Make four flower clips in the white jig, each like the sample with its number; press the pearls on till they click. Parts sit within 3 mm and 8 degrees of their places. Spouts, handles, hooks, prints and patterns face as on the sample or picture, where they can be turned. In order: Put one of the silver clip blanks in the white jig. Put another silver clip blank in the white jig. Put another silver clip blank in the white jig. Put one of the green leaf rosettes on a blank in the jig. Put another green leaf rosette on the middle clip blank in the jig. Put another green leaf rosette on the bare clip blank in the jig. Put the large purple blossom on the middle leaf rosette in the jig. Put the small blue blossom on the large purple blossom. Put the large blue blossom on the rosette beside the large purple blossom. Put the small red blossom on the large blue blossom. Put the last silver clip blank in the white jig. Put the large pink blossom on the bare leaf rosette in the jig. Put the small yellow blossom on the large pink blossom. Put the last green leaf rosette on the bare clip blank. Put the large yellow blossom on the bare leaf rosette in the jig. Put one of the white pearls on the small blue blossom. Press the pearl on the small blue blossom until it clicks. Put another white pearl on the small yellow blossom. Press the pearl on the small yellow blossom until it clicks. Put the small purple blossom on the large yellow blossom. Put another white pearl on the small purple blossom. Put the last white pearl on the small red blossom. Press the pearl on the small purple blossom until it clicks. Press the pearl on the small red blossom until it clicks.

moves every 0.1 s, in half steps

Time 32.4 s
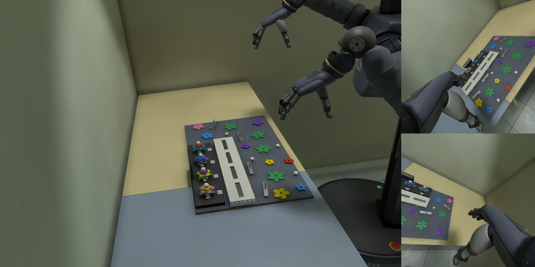C529 R558585556500600500404500527096t515488623i521606624m504606625r487607622l472604602e597549628 L562605452500600500596500473096t515512623i521394624m504394625r487393622l472396602e633612413

hold
Lm500502500
Li498500500m500519499r500511501l500502501
Li496500500m500544485r500542494l502524507
Li495500500m502556462r502564467l506554496
Lm502543456r503553448l507562468
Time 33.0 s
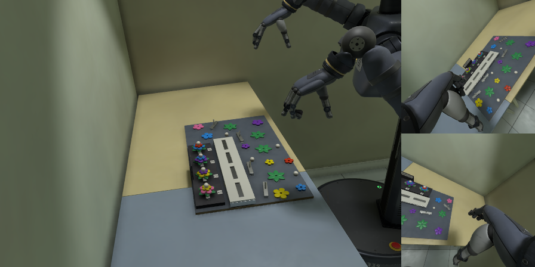C529 R558585556500600500404500527096t515488623i521606624m504606625r487607622l472604602e597549628 L562605452500600500596500473076t515512623i517395624m505446601r488448604l476435606e633612413

Li498500500m502519467r502525453l504539454
Lr501504475l501512464
Lm500501494l501500483
Lm500500496r500499497l501500495
Rm500498500 Lr500500498l501500496
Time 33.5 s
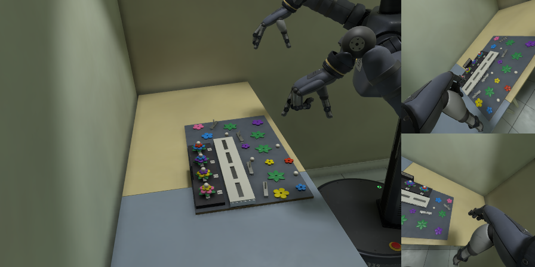C529 R558585556500600500404500527096t515488623i521606624m504606625r487607622l472604602e597549628 L562605452500600500596500473072t515512623i516395624m506456576r490460567l479461561e633612413

Ri498500500m500481499r500489501l500498501 Ll500500498
Ri496500500m500456485r500458494l502476507
Ri495500500m502444462r502436467l506446496
Rm502457456r503448447l507438468
Ri498500500m502481467r502476454l504461454
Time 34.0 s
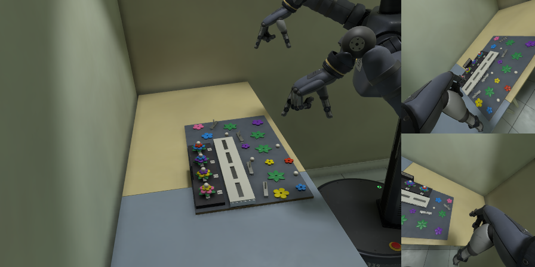C529 R558585556500600500404500527072t515488623i516604624m506545586r490540581l478542588e597549628 L562605452500600500596500473072t515512623i516395624m506456575r490460566l478461560e633612413

Rr501496475l502487462
Rm500499493l500501484
Rm500500496r500500498l501500495
Rr500500498 B500500503
Rl500500498 B501500512
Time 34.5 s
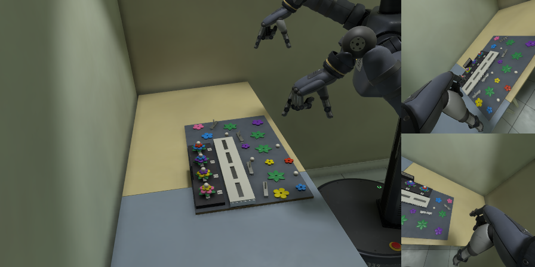C529 R558585555500600500404500527072t515488623i516605624m506544575r490540567l479539561e597549628 L563605451500600500596500473072t515512623i516395624m506456575r490460566l478461560e633612413

B502500526
Rl500500499 L501500498 B503500538
R500500496 B503500549
L502500497 B504500558
B505500565
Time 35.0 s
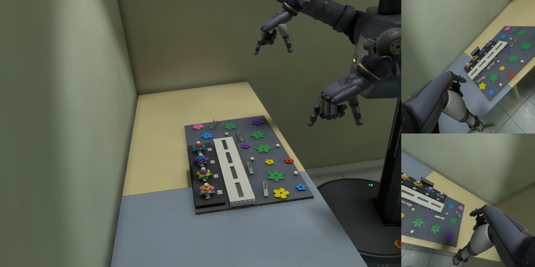C529 R555585536500600500400500509072t515488623i516605624m506544575r490540566l478539560e583549616 L578605434500600500600500491072t515512623i516395624m506456575r490460566l478461560e652612409

B505500570
B505500574
B506500576
B506500575
R500500500 B505500572
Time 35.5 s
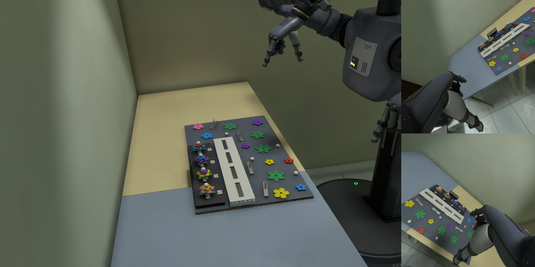C529 R558585505500600500402500481072t515488623i516605624m506544575r490540566l478539560e562549590 L609605414500600500598500519072t515512623i516395624m506456575r490460566l478461560e686612411

B505500568
B505500561
B504500552
B503500542
B502500531
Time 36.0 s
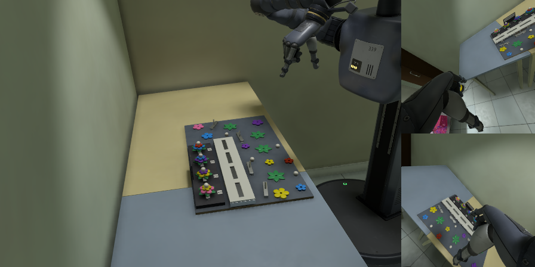C529 R565585485500600500407500462072t515488623i516605624m506544575r490540566l478539560e552549566 L632605406500600500593500537072t515512623i516395624m506456575r490460566l478461560e711612418

L499500502 B501500519
R498500503
L496500502
L496498502
hold
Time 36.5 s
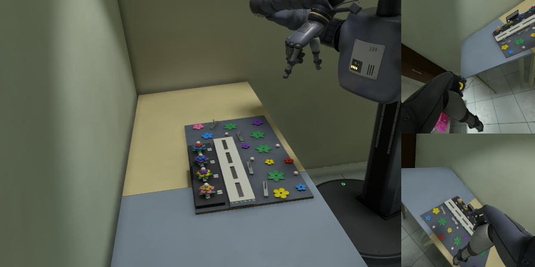C529 R566585482500600500409500459072t515488623i516605624m506544575r490540566l478539560e551549562 L636605405500600500591500541072t515512623i516395624m506456575r490460566l478461560e715612420

hold
hold
hold
L497502501
L493504500502500501500
L490506501503502502500e492508498
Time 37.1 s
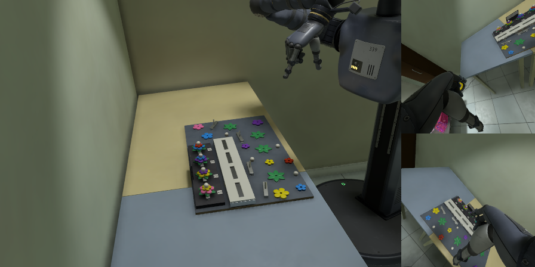C529 R566585482500600500409500459072t515488623i516605624m506544575r490540566l478539560e551549563 L635606405500600500591500540072t515512623i516395624m506456575r490460566l478461560e715612419

L486508501505502503500e489512496
L481510501505502503500e485512494
L476510502505502503500e483514493
L472512504506502506500e478514494
L466514506506504506500e478516494
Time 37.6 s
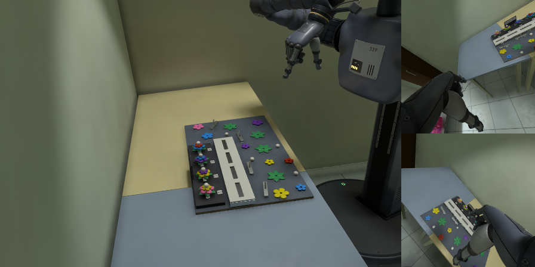C529 R566585482500600500409500459072t515488623i516605624m506544575r490540566l478539560e551549563 L629608406496600506592501538072t515512623i516395624m506456575r490460566l478461560e711615418

L464516507509504505500e473516491
L458516508509504505500e469518489
L455516510509506505500e465520489
L451514513509506505500e465516489
L447514515507508504500e463514488
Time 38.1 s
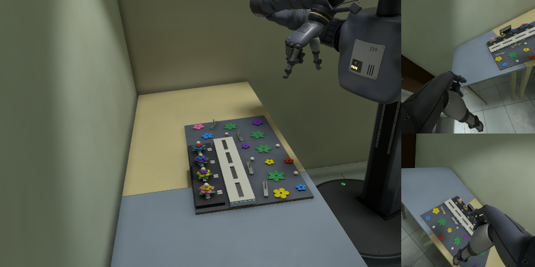C529 R566585482500600500409500459072t515488623i516605624m506544575r490540566l478539560e551549563 L617613408493599514594502534072t515512623i516395624m506456575r490460566l478461560e702620415

L443514518506508506500e459514487
L441512521506508506500e457512486
L440512523505508503500e454508484
L439510525503510502500e451504485
L439508529502510504500e450502487
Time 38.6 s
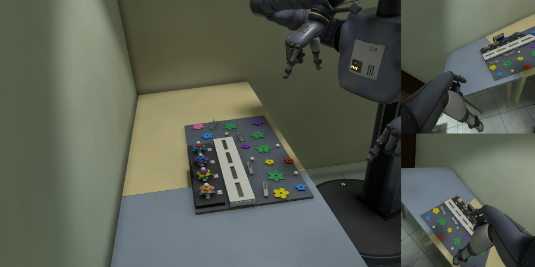C529 R566585482500600500409500459072t515488623i516605624m506544575r490540566l478539560e551549563 L601616414491598520597503526072t515512623i516395624m506456575r490460566l478461560e689621410

L440508532501510503500e450498487
L441506530500510500500e451494485
L442506531500510500500e452490486
L447506532497510501500e456488488
L450504531496508500500e459484487
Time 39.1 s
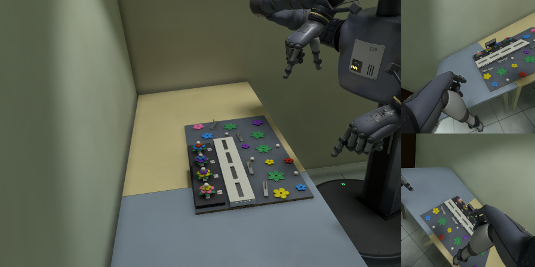C529 R566585482500600500409500459072t515488623i516605624m506544575r490540566l478539560e551549563 L585618423493598520599503516072t515512623i516395624m506456575r490460566l478461560e676619406

L452504530494508499500e459480487
L456504528494508499500e462478489
L461504523494506499500e467476490
L465504521491506499500e468472491
L468504519491504499500e472476493
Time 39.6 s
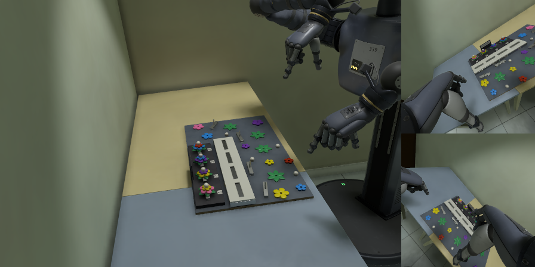C529 R566585482500600500409500459072t515488623i516605624m506544575r490540566l478539560e551549563 L573619429497599514600502509072t515512623i516395624m506456575r490460566l478461560e665612403

L473504514491504499500e476474493
L477504512492504498500e478474494
L479504508492502498500e480476495
L482504508491502499500e484474495
L485502505491502499500e486478496
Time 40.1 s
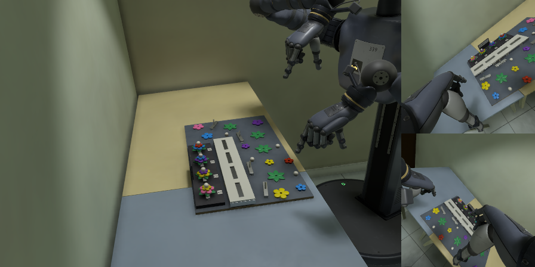C529 R566585482500600500409500459072t515488623i516605624m506544575r490540566l478539560e551549563 L566621432499600505600501506072t515512623i516395624m506456575r490460566l478461560e659605402

L489502503494502499500e488480497
L490502501496500500500e492484498
L493502500496500500500e491486499
L495502501e497490498
L497500501498500499500
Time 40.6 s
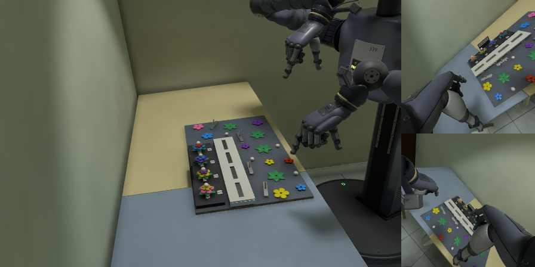C529 R566585482500600500409500459072t515488623i516605624m506544575r490540566l478539560e551549563 L564621432500600501600500505072t515512623i516395624m506456575r490460566l478461560e656601401

hold
hold
R491506511500502500500t500502501i500498501e500490516
R479512525500506500500t500510501i499490501e499482534
R468516535500508500500t500512501i499489501e492494542
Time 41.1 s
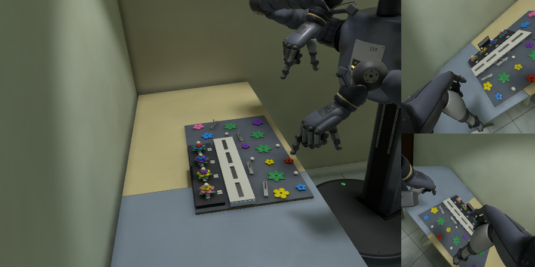C529 R564587484500600500408500461068t515490624i515602625m506544575r490540566l478539560e551547566 L564621432500600500600500505072t515512623i516395624m506456575r490460566l478461560e656601401

R461520542500510500500t500514501i500487500e486510543
R452526551500514500500i500487490e481520552
R444532560500516500500i500487485e481524561
R438536566500518500500t500500497i501489484e481526568
R435538571500518500500t500504494i501491491
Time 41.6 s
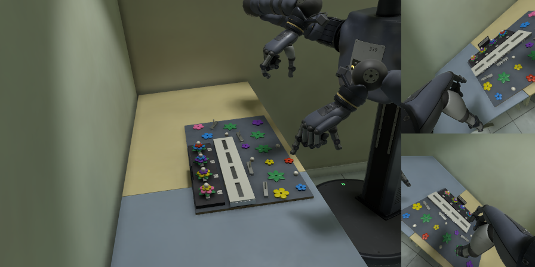C529 R550594499500600500403500474042t515504625i515579611m506544575r490540566l478539560e546552582 L564621432500600500600500505072t515512623i516395624m506456575r490460566l478461560e656601401

R434540570500518500500t501510486i502490496
R435542568500518500500t500511483i501491499
R437544568502520501500t501510487i501495500
R437544568502520501500t500509493i500497500
R437546568500520500500t501510498i500499500
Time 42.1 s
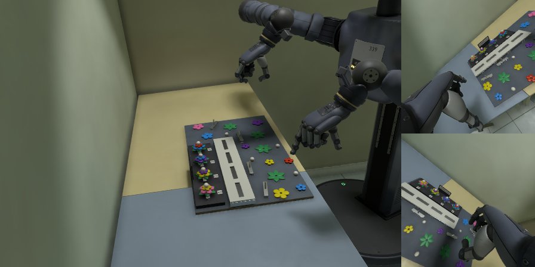C529 R532606518500600500400500492023t516519607i517569608m506544575r490540566l478539560e544562600 L564621432500600500600500505072t515512623i516395624m506456575r490460566l478461560e656601401

R437548568500520500500t500500499i501497499m500500499
R438550566500520500500t500499500i500499500
R439552564500520500500t501500500
R440556562502520501500t500502500i499501500
R444560560502520501500t501505500i500501500m500500501
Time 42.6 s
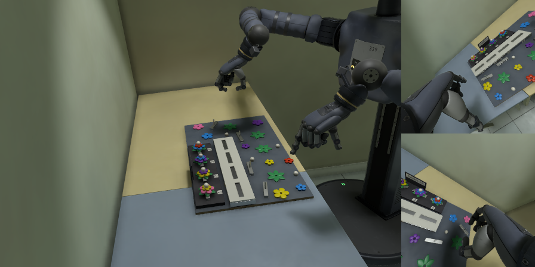C529 R515621536500600500401500511018t517523606i517567608m506544574r490540566l478539560e546571615 L564621432500600500600500505072t515512623i516395624m506456575r490460566l478461560e656601401

R445564558500522500500t500502499i501498499m500499500
R447568555499522502500t500502500i500501500
R455574550502522501500i500498500
R461578542502522501500i499501501
R470576531499520502500m500501501
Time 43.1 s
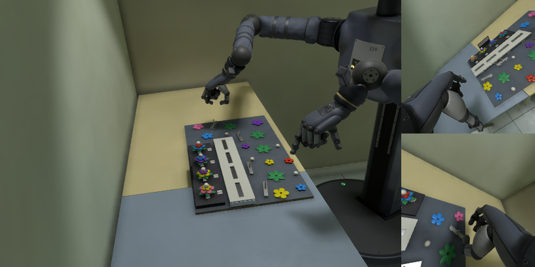C529 R502640550500600500405500531014t517526606i517567608m506543574r490540566l478539560e547581620 L564621432500600500600500505072t515512623i516395624m506456575r490460566l478461560e656601401

R481568521499516502500i500501500
R491554511500512500500
R498536503500508500500
R500518500
hold
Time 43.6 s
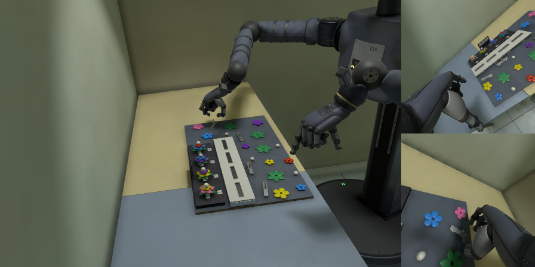C529 R499653553500600500409500541015t517526606i517568608m506544575r490540566l478539560e546586619 L564621432500600500600500505072t515512623i516395624m506456575r490460566l478461560e656601401

hold
hold
hold
R500504500
R500510500
R500520500
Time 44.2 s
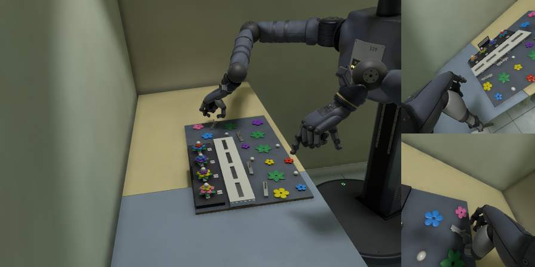C529 R499655553500600500409500540015t517526606i517568608m506544575r490540566l478539560e546587618 L564621432500600500600500505072t515512623i516395624m506456575r490460566l478461560e656601401

R500526500
R500532500
R500532500
R502532501
R500528500
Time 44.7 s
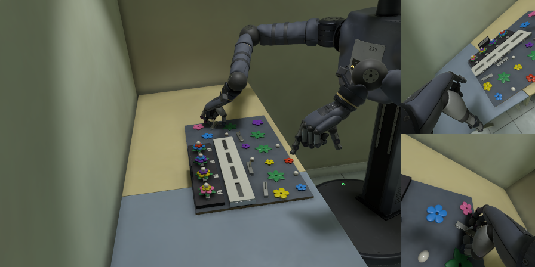C529 R499664553500600500409500540015t517526606i517568608m506544575r490540566l478539560e546590617 L564621432500600500600500505072t515512623i516395624m506456575r490460566l478461560e656601401

R500522500
R500514500
hold
hold
hold
R500500500
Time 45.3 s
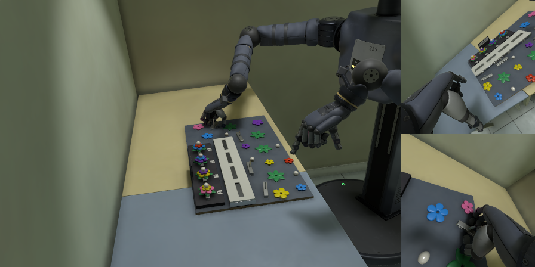C529 R499665553500600500409500541015t517526606i517568607m506544575r490540566l478539560e546591617 L564621432500600500600500505072t515512623i516395624m506456575r490460566l478461560e656601401

R500492500
R499492502i499501501
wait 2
R500498500
Ri500499499
hold
Rt501505500i501495500 L499502502t500492501i499508501
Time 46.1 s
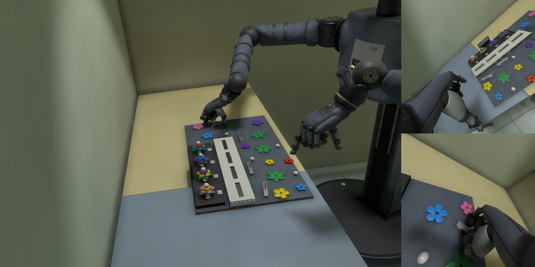C529 R498664554500600500409500540015t517525606i517568607m506544575r490540566l478539560e546591617 L564621432500600500600500505072t515512623i516395624m506456575r490460566l478461560e656601401

L494504503499502502500t500488501i499511501
Ri500495500 L488506505t500487501i500512501
Rt500502500i500495500 L487508506t500489498i500513492
Ri501495500 L484510507500502500500t500489492i500513487
Rt500501500i501495500 L479512508t501486483i501513483
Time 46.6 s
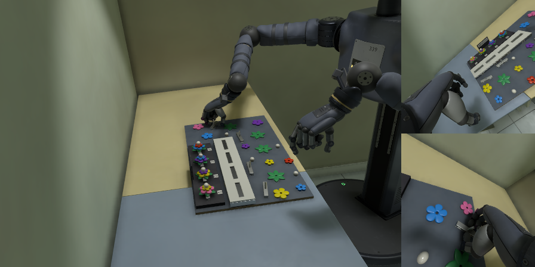C529 R498664554500600500409500540007t518531606i518561608m506544575r490540566l478539560e546591617 L561623434500600500600500504043t515494622i515416619m506456575r490460566l478461560e654602402

Rt500503500i501495500 L473516510500502500500i501510489
Rt500504500i500495500 L471518511500504500500t501490489i502510495
Rt500504500i500495500 L468522511500504500500t500490496i501510499
Rt500500499i500498499m500500499 L464524514500504500500t501490499i502512500
R501496498500498500500t500503498i501496497m500500497r500501498l501500498 L460528516500504500500t501490500i501505500
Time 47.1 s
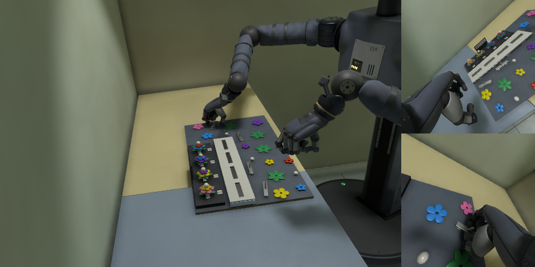C529 R498664554500600500409500541003t517533607i518557609m506544574r490540566l478539560e546591617 L552628437500600500600500500018t517477607i517432608m506456575r490460566l478461560e646606404

R501490498500496500500t501506496i502494495r500500497 L459530515500506500500i501505500
R503484488500492500500i501494496m500500497r500500497l501500497 L459534515499506502500t500495500
R506482469500488500500t500507497i501492496m500500497r500500497 L459536515499506502500t500503499i500502499
R509484449500482500500m500500497r500500497l501500497 L460538516500506500500t499502498i500505498m500500498r500499499l500500499
R511484434500478500500m500500497r500500497 L461540515500504500500t500498500i500501500m500500499r500499500l501500500
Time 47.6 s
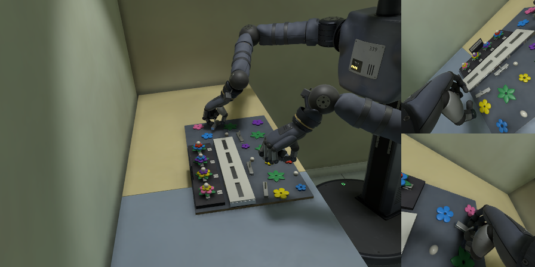C529 R500660547500600500405500531002t518534606i518557608m506544570r490540562l479539556e545589615 L541638441500600500600500495011t517473606i518437607m506456574r490460566l478461560e636610409

R513486422500476500500m500500497r500500497l500500498 L468542511499504502500t500499500i500502500
R517486411500474500500m500500497r500500497l500500498 L473544510499506502500t501499501i500499501m500500501r500500501
R519488404500474500500 L480542507t500500499i500501500
R517492403500474500500m500500497r500501498l500501498e484492435 L485536505502502501500t500497499i500503499m500500499r500500498l500500498
R516496410500474500500 L491532504502504501500t500498500i500499500m500500501r500501500l499500500e497510505
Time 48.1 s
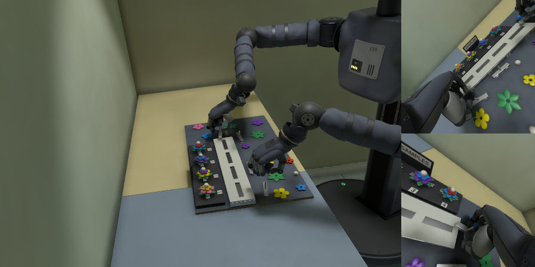C529 R504657523500600500400500507002t517534606i518557609m506544566r490540558l479539553e540588599 L534649444500600500600500491007t517470606i518439607m506457574r490460566l479461559e632616413

R514500425500476500500 L496528502r500501500l500500501
R511504446497480501500m500501498r500501499l500501499 L499520502m500500501r500500501l500500501
R508508467497484501500 L499516502
R503506483500490500500 L499508502
R501504494500496500500r499501499l500501499
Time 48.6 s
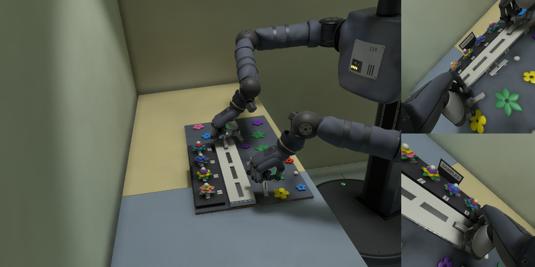C529 R507658509500600500400500490002t517534606i518557609m506545563r491541557l478541552e539589590 L533655444500600500599500490007t518469606i518437608m506457574r490460566l479461560e632617414

hold
hold
hold
hold
R500508500 L501506498
R500514500 L502512497498502499500
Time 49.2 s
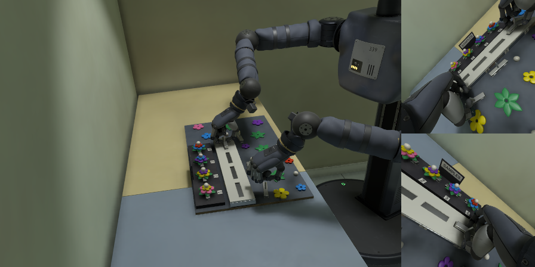C529 R507659509500600500401500490002t517534606i518557609m506545563r490542556l478542551e539589590 L533655444499600500599501490007t518469606i518437608m506457574r490460566l479461560e632618414

R500510500 L501520498
L500526500
L500528500
L500526500
L500520500
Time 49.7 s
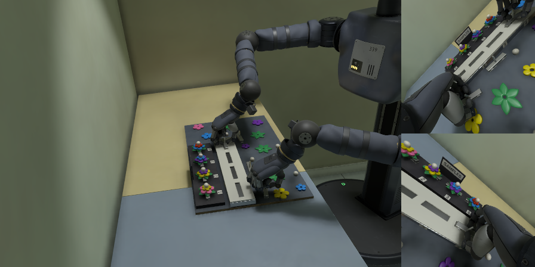C529 R506660509500600500401500490002t517534606i518557609m506545563r490542556l478542551e539590590 L533662444500600499599500489007t518469606i518437608m506457574r490460566l479461560e633620415

L500514500
L500508500
L500504500
hold
Li499499501
Rt500505498i501493496r500501500 Lt500496500i500503501
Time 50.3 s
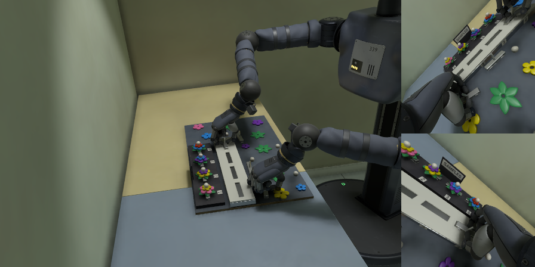C529 R506660509500600500401500490002t517534606i518557609m506545563r490542556l478542551e539590590 L533664444499600499599501489006t518469606i518438608m506457574r490460566l479461560e633621415

Rt500502499i500498499 Lt500495500i500504500
Rt500499500i500501500r500499500 Li501505500
Rt500497500i500502500r500499500 Lt500502500i500503500
Rt500496501i500504500 Lt500500499i500502499
Rt500495500i499505500 Lt501497497i501505497m500500497r500500497l500500498
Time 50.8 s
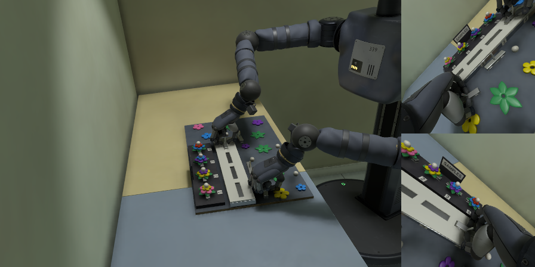C529 R507660509500600500401500490007t517530607i518560608m506545563r490541556l478542551e539590590 L533664444500600499599500489003t517467606i518442608m506457574r490460566l479461560e633621415

Rt499490501i498515500m500499505r500500503l500498504 Lt501493496i501506496l501500497
Rt498484502i497523498m500499506r500499503l500499503 Lt501494497m500500497r500500497
Rt498489501i497523497m500500507r500499507l501498506 Lt500493498i501507497m500500497r500500497l501499497
Rt499492500i498516498m500500506 Lm500500497r500500497
Rt500496499i500501501m500500505l500500503 Lm500500497l500500498
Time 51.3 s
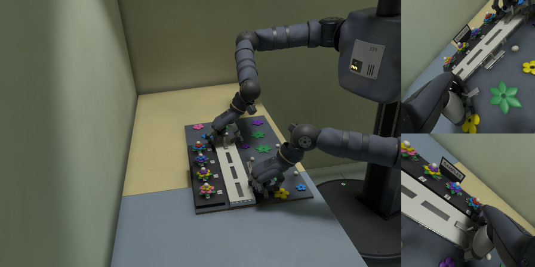C529 R506660509500600500401500490034t515516607i515586606m506544571r490540563l479539557e539590590 L533664444500600499599500489001t518466606i518442608m506457569r490460561l479460555e633621415

Rt500497499i501494502m500499504r500500502l500500502 Lm500500497r500500497l500500498
Rr500500502l500500502
R500494500i500496500m500500501r500500502 L500494500m500500497r500499497l500499498
R500484500 L499486502500498500500
R500472500t500500499r500500501 L494476510500496500500
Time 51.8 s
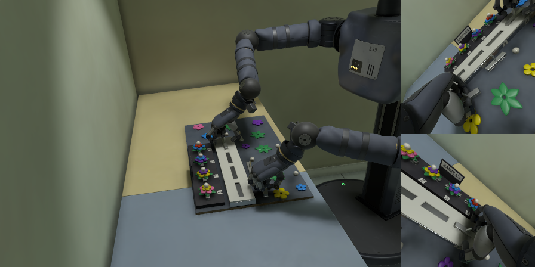C529 R506658509500600500401500490031t515515607i516579607m506544574r490540565l478539559e539589590 L533662444500600499599500490001t518466606i518442608m506457565r490459558l479459553e633620415

R501468505500502500500t500501500 L489470523500496500500m500499498r499499499l500499498
R504476528500506500500 L480472539500494500500
R509490552498508499500 L470476552500492500500
R513502568497510501500 L462480566500492500500m500499499r500499499
R515504578497510501500 L457484577500492500500
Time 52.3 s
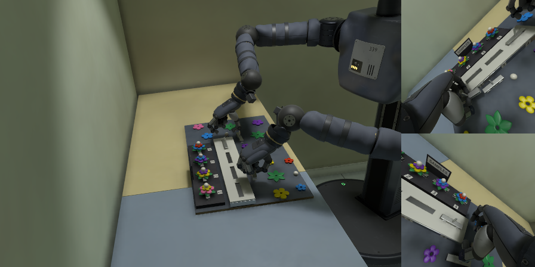C529 R509654521499600498400499497031t515516607i516579607m506544574r490540566l478539559e540586599 L525655457500600500600500496002t518466606i518442608m506455563r490458556l478459551e623620420

R516506584498510499500 L455490580500490500500e436494550
R517508586498512499500 L454494582500490500500
R517510582496512500500 L454500579500490500500
R514510575496510500500 L457504577499490502500
R512512563498508499500 L464508565499492502500
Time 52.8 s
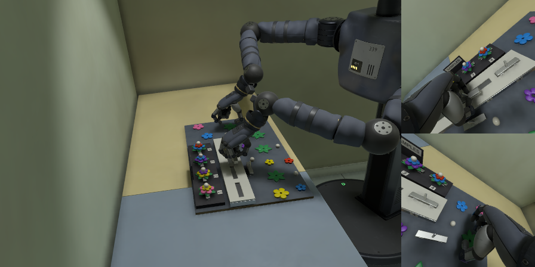C529 R513656543499600495400500507031t515516607i516579607m506544574r490540566l478539559e547587620 L513655479500600500600500506002t518466606i518442608m506455563r490458556l478459551e606619437

R511512548498508499500 L471512550500492500500
R507510532498506499500 L482516531500494500500
R503510518499504502500 L490516517499496502500
R503506506 L496510507
hold
